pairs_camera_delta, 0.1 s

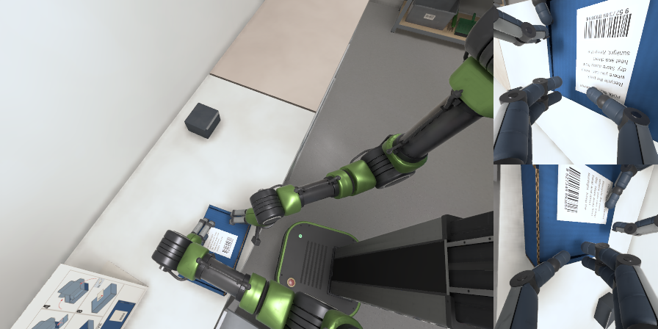R -29 193 795, -61 28 74, -79 -33 -52, 15, tips 0 -17 145, 12 16 146, -12 15 146. L -135 227 783, 29 -19 94, -31 91 28, 33, tips 0 24 144, 12 -27 147, -12 -27 146. Base. Camera 903, -4 -42 -91

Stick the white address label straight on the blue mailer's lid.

R: position x=-2 y=+3 z=+10 rotation rx=+0.2 ry=+0.5 rz=-0.2 thumb thumb_x=+0 thumb_y=+1 thumb_z=-1 index index_x=+0 index_y=+0 index_z=+0 middle middle_x=+0 middle_y=+0 middle_z=+0 | L: position x=+4 y=+2 z=+7 rotation rx=+0.3 ry=+0.7 rz=-0.1 grip=+18 thumb thumb_x=+0 thumb_y=+18 thumb_z=+3 index index_x=+0 index_y=-1 index_z=+0 middle middle_x=+0 middle_y=+0 middle_z=+0 | base forward=+0 left=+0 turn_left=+0.0
